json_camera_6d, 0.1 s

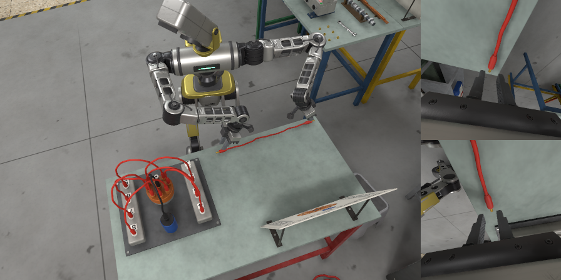R 61 22 1447, -34 63 70, 33 77 -54, 24. L 490 -117 1507, 45 37 81, -33 -77 54, 24. Base. Camera 1275, -7 -56 -83
{"right": {"position": [0.061, 0.022, 1.447], "rotation": [0.882, -0.045, 0.469, 0.328, 0.773, -0.543], "gripper": 0.024}, "left": {"position": [0.490, -0.117, 1.507], "rotation": [-0.827, 0.514, 0.226, -0.332, -0.772, 0.542], "gripper": 0.024}, "base": [0.000, 0.000, 0.000]}

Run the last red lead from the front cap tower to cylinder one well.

{"right": {"position": [0.063, 0.033, 1.462], "rotation": [0.882, -0.045, 0.469, 0.329, 0.773, -0.543], "gripper": 0.024}, "left": {"position": [0.491, -0.106, 1.522], "rotation": [-0.826, 0.512, 0.235, -0.324, -0.773, 0.546], "gripper": 0.024}, "base": [0.000, 0.000, 0.000]}
